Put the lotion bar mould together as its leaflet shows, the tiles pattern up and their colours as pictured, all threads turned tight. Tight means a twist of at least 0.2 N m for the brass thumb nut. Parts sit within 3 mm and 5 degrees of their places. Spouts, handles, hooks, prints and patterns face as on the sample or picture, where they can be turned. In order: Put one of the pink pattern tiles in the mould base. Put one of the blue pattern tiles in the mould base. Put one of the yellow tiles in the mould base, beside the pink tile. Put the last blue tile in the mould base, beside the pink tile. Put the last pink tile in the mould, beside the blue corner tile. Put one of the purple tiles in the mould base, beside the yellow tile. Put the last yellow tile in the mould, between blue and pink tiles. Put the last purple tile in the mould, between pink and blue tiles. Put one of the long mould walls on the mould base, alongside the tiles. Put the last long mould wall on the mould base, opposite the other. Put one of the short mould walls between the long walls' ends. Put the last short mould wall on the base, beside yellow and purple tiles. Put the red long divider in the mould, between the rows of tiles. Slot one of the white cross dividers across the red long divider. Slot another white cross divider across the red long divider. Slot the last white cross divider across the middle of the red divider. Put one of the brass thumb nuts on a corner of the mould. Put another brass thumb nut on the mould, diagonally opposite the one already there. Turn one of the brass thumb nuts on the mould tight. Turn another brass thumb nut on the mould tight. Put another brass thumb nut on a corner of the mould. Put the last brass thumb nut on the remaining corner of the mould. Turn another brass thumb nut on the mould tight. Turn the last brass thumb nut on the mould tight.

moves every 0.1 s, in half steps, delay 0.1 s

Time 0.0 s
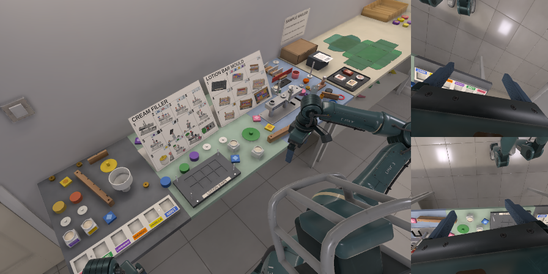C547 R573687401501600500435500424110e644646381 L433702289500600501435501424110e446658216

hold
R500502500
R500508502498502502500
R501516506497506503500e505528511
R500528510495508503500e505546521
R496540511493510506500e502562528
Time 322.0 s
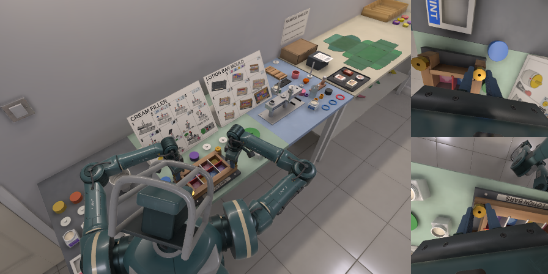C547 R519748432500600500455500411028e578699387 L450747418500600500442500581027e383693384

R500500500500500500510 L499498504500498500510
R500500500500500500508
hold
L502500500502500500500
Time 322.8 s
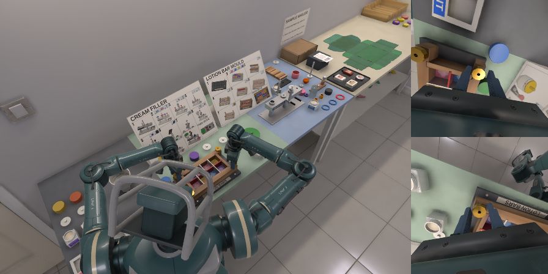C547 R519748432500600500486500401036e578700387 L450747419500600500418500557037e384692384

R500500500500398500500 L500498500500398500500
R500500500500398500500e498496500 L500502500500400500500
R500500500500396500500 L500500500500398500500
R500500500500398500500 L500498498500398500500
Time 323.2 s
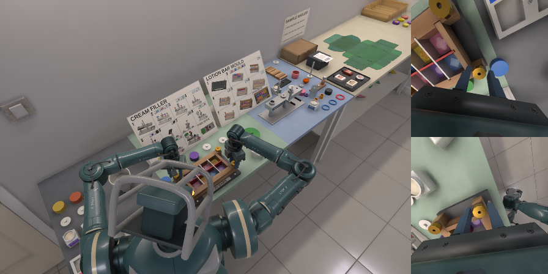C547 R519748432500600500560500420036e578699387 L450747419500600500401500484037e384690384

R502500500500398500500 L500500500500396500500
R500500500500398500500 L500500500500398500500
R500500500500398500500 L500500500500398500500
R500500500500398500500e500492498 L500500500500398500500
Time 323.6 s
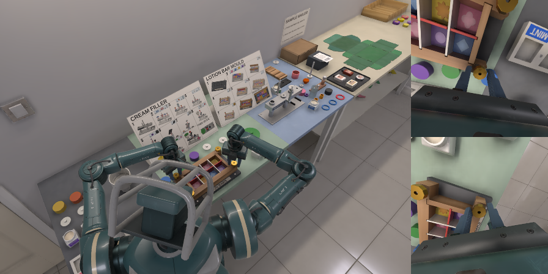C547 R519748432500600500599500486036e578700387 L450747419500600500442500418037e384688384

R500500500500398500500 L500500500500398500500
R500498500500398500500 L500500500500398500500
R500500500500396500500 L500500500500398500500e503480497
R500500500500396500500 L500500500500398500500
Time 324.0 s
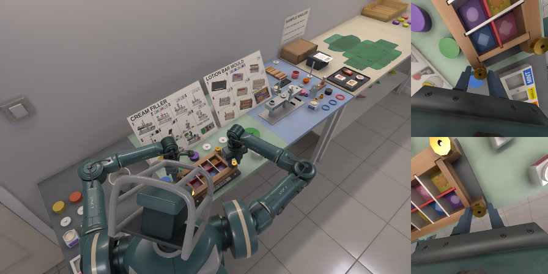C547 R519747432500600500580500560036e578699387 L450747419500600500517500401037e384686383

R500500500500398500500 L500500500500396500500
R500500500500398500500 L502500500500396500500
R500500500500398500500 L502500500500398500500
R500500500500398500500 L500500498500400500500
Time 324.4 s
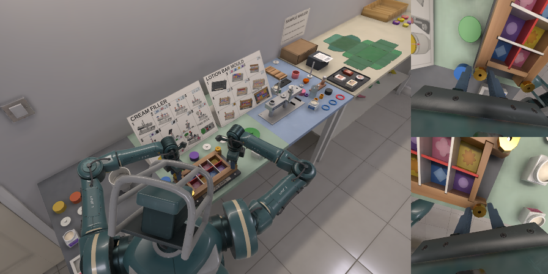C547 R519747432500600500514500599036e578700387 L450747419500600500582500442037e385683383

R500500500498398500500e500496498 L500500498500398502500
R500500500498398500500 L500500500500398502500
R500500500500396500500 L500500500500396500500
R500500500500398500500 L500500500500398500500
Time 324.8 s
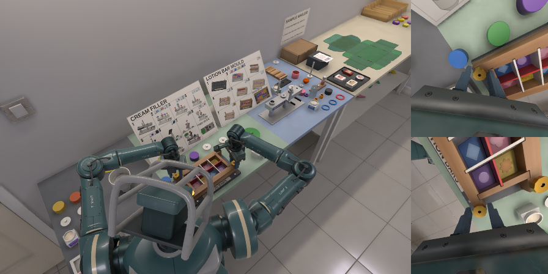C547 R519748432500600500440500580036e578700387 L450747419500600500599500517037e385680382

R500500500500398500500 L500500500500398500500
R500500500500398500500 L500500500500398500500e509478496
R500500500500398500500 L500500500500398500500
R500500500500398500500e500496498 L500500500498398500500
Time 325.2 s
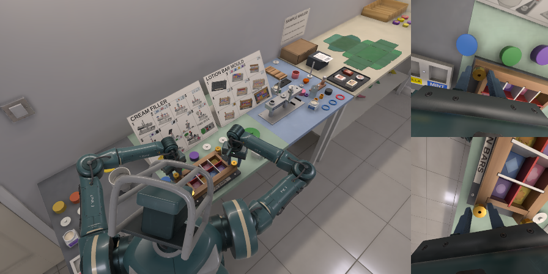C547 R519747432500600500401500514036e578701387 L450747419500600500558500582037e387675381

R500500500500398500500 L500500500498406500500
R500498500500396500500 L500500500500440500500
R500500500500404500500
R500500500500442500500
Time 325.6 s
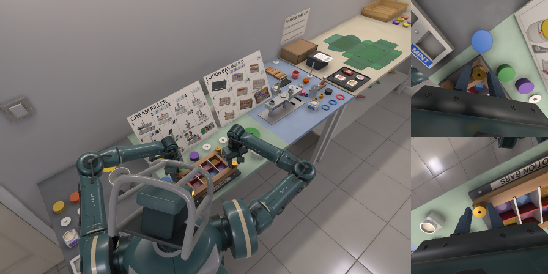C547 R519747432500600500419500441036e578701386 L450747419500600500515500599037e388673381

hold
R500500500500498498500
hold
R500500500500500500500
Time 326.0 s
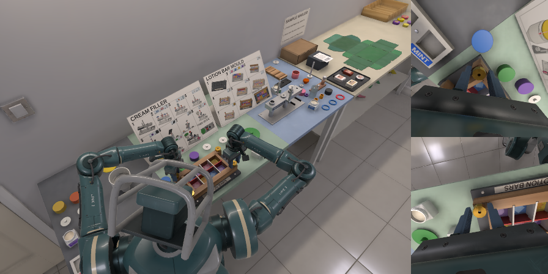C547 R519747432500600500425500434036e578701387 L450747419500600500516500599037e388673381

R500500500500500500486 L500500500500500500486
hold
hold
hold
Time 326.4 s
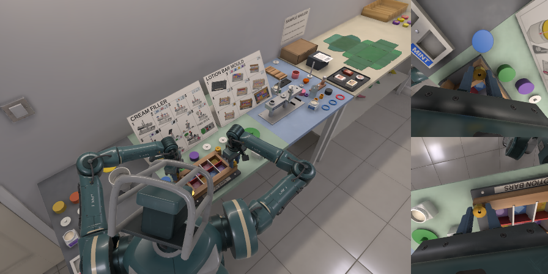C547 R519747432500600500425500434028e578701387 L450747419500600500516500599027e388673381

hold
R500500500500500500493 L500500500500500500494
R500500500500508500500 L500500500500506500500
R500500500500544500504 L500500500500542500500
R500500500500582500500e502494498 L500500502500582500500e496508501
R500500500500600500500 L500500502500600500500
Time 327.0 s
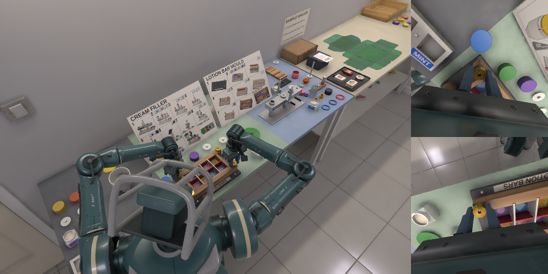C547 R519747432500600500411500454028e578700387 L450747419500600500538500593027e388674381

R500500500500602500500 L500500502502602500500
R500500500500602500500 L500500502502604500500
R500500500502604500500 L498500502500604500500
R500500500502602500500 L498498502500602498500
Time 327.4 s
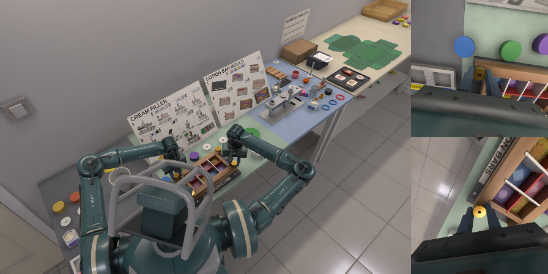C547 R519747432500600500404500529028e578700387 L450747419500600500592500539027e386678382

R500500500500602500500e502494498 L498498502502602498500e494510501
R500500500500602500500 L498498502502602498500e493520504
R502500500502604500500 L498498502500602498500
R502500500500604500500 L498498502500602498500
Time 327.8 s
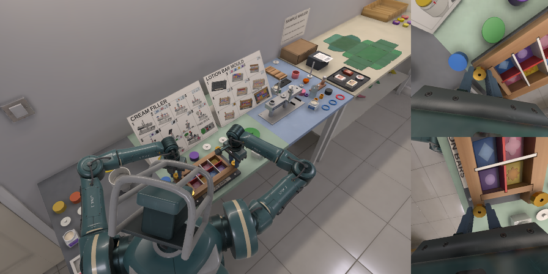C547 R519747432500600500453500588028e578700387 L450747419500600500593500462027e385683383

R502500500500602500500 L498498502502602498500
R502500500502602500500 L498498502502602498500
R502500500502604500500 L498498502500602498500
R502500500500604500500 L498498502500602498500
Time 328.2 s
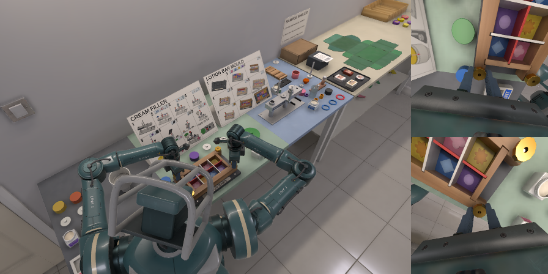C547 R519747432500600500530500595028e578700387 L450747418500600500539500408027e384686383

R502500500500602498500e500494500 L498498502500602498500e496510501
R502500500500602498500 L498498502500602498500
R502500500500602500500 L498498502500602498500
R502500500500602500500 L498498502500602500500
